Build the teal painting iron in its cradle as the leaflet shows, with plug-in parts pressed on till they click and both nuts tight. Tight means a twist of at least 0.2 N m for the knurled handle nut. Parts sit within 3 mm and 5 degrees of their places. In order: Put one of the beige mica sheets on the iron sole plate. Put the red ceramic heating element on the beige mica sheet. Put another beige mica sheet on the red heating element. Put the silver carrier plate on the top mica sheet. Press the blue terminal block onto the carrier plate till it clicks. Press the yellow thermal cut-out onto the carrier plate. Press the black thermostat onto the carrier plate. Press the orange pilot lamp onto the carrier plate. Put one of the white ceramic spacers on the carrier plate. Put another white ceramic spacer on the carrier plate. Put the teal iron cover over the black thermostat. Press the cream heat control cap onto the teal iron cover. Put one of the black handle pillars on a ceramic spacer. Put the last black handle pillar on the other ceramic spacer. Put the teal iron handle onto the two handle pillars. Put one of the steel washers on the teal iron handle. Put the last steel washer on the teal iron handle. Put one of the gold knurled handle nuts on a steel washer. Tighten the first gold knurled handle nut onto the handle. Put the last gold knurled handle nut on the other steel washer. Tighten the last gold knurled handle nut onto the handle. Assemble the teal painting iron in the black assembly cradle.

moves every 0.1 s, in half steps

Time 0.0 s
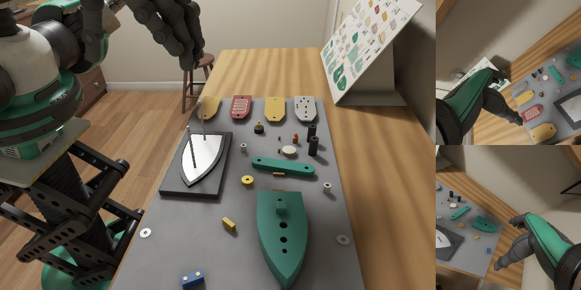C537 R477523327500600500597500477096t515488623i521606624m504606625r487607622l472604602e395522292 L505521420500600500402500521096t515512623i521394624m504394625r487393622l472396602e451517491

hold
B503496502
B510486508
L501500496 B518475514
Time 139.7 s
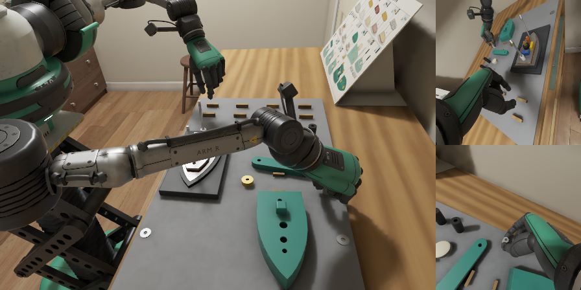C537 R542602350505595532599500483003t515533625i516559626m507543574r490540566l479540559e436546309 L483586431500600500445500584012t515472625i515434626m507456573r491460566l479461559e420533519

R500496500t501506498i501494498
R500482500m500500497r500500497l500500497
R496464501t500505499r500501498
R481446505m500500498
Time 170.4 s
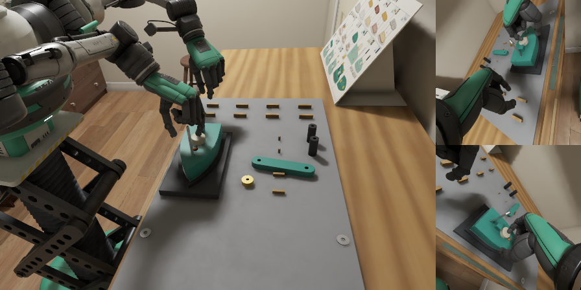C537 R473586383500598480600499493025t515519624i514575625m506543574r490540566l478539560e436521311 L482586431501600500445500584012t515472625i515434626m507456573r491460566l479461559e421532519

hold
hold
Ri501500501
hold
hold
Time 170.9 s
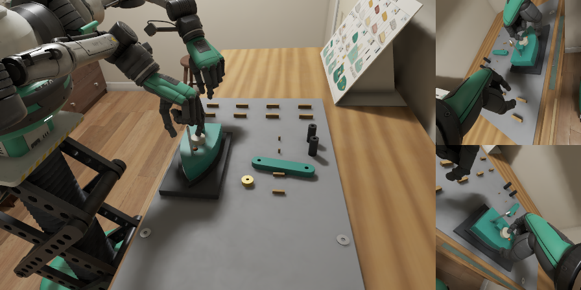C537 R473586383500598480600498492025t515519624i514575625m506543574r490540566l478539560e436522311 L482586431501600500445500584012t515472625i515434626m507456573r491460566l479461559e421532519

R501498498501500504500
R506486499i502500500
R524486496
R538492497i500500499
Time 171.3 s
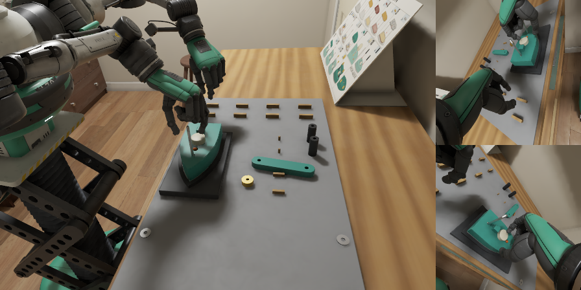C537 R476584383499598480600500492025t515519624i516574625m506543574r490540566l478539560e435521311 L483586431500600500445500584012t515472625i515434626m507456573r491460566l479461559e421532519

R533506498i499500500
R518516500
R508524498e503506503
R502524500e503506503
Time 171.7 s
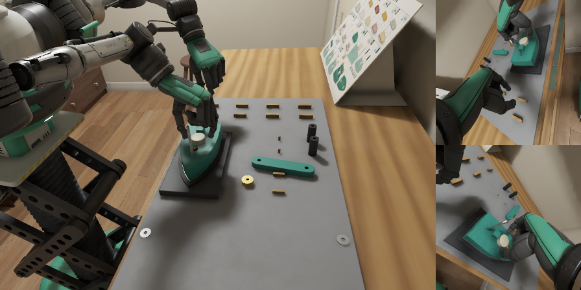C537 R480588382498598480600500492025t515519624i515575626m506543574r490540566l478539560e436523311 L483586431500600500445500584012t515472625i515434626m507456573r491460566l479461559e421532519

R500514500e500500502
hold
hold
R498502500
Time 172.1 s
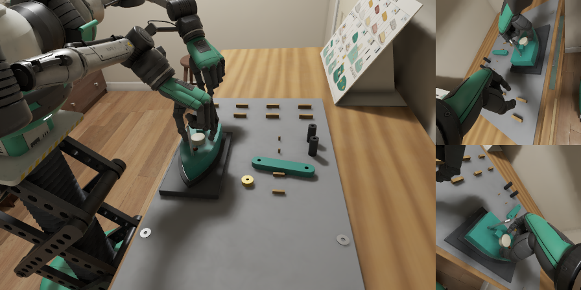C537 R479589383499598481600500492025t515519624i515575626m506543574r490540566l478539560e436523312 L482586431500600500445500584012t515472625i515434626m507456573r491460566l479461559e421532519

Rt500503500i500497500
Rt500505500i500495500
Ri500495500
Rt500504500i500494500
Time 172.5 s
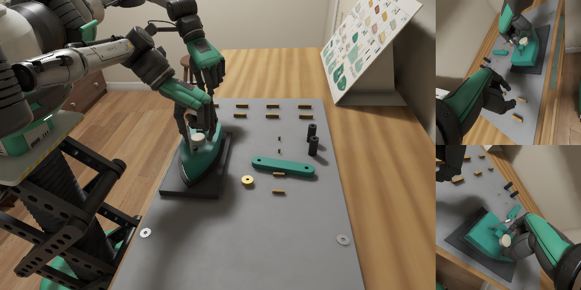C537 R479589383499598481600500493019t515523624i515570626m506543574r490540566l478539560e436523312 L483586431500600500445500584012t515472625i515434626m507456573r491460566l479461559e421532519

Rt500499500i500494500
Ri500494500
Rt500501500i500498500
Rt500507499i500494498m500500499r500500499l501500499
Rt501509499i501493498m500500497r500500497l501500497
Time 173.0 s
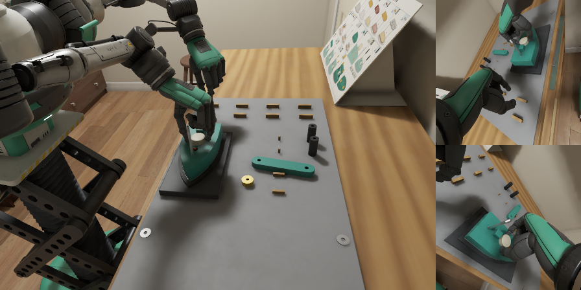C537 R480589383499598481600500492017t515523624i515567626m506543574r490540566l478539560e436523312 L483586431500600500445500584012t515472625i515434626m507456573r491460566l479461559e421532519

R500496500t500506499i500495498
R500494500t501507499i501494499m500500497r500500497
R500494500t500507499m500500497r500500497l500500498
Rt501508498i501492498m500500497l500500498
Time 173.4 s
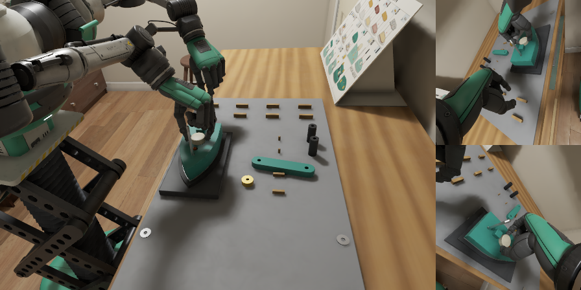C537 R480589383498598481600500493016t515524625i516566626m506544570r490540563l479539557e436523312 L483586431500600500445500584012t515472625i515434626m507456573r491460566l479461559e421532519

Rt500509498m500500497r500500497l500501498
Rt501510498i501490497m500500497r500500497l501501498
Rt500511498i501490497m500500497l501501498
Rm500500497r500501497l500501498
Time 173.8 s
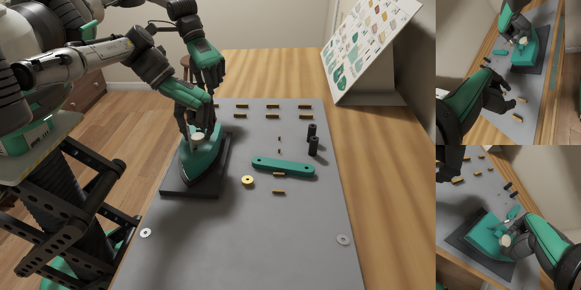C537 R479589383499598481600500493016t515524624i515566625m506544567r490540559l479540554e436523312 L483586431500600500445500584012t515472625i515434626m507456573r491460566l479461559e421532519

Rm500500497l500500498
Rm500501498l500501498
hold
R500500500m500501499r499501499l500501499
